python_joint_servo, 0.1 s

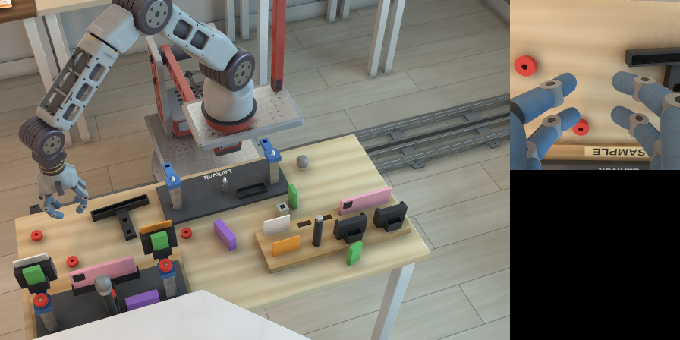R joints 62 34 90 0 56 -153, 602 -530 101, -1 1 -100, -3 100 1, 31, tips 18 -24 147, 18 23 147, -18 23 147, -18 -23 146. Torso joints 272. Base. Camera 1684 -419 1311, -63 23 -74, 35 94 0
arm.servo_j([1.075, 0.598, 1.572, -0.006, 0.982, -2.668])
arm.gripper.move(0.031)
arm.move_thumb(0.018, -0.024, 0.147)
arm.move_index(0.018, 0.023, 0.147)
arm.move_middle(-0.018, 0.023, 0.147)
arm.move_ring(-0.018, -0.023, 0.146)
torso.move(0.272)
base.move(0.000, 0.000, 0.000)

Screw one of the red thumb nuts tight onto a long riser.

arm.servo_j([1.109, 0.737, 1.373, -0.009, 1.032, -2.702])
